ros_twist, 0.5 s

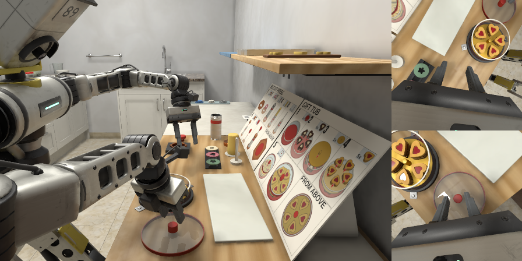R 404 -129 54, 24 35 -91, 82 -58 0, 36. L 453 189 121, 12 -44 -89, -96 -28 0, 46. Base. Camera 424 -673 424, 6 95 -29, 100 -7 0

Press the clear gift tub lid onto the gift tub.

right_twist: {linear: {x: 0.000, y: 0.000, z: 0.000}, angular: {x: 0.00, y: 0.00, z: 0.00}}
right_gripper: {position: 0.036}
left_twist: {linear: {x: 0.025, y: 0.043, z: 0.000}, angular: {x: -0.09, y: -0.03, z: 0.31}}
left_gripper: {position: 0.046}
cmd_vel: {linear: {x: 0.000, y: 0.000}, angular: {z: 0.000}}
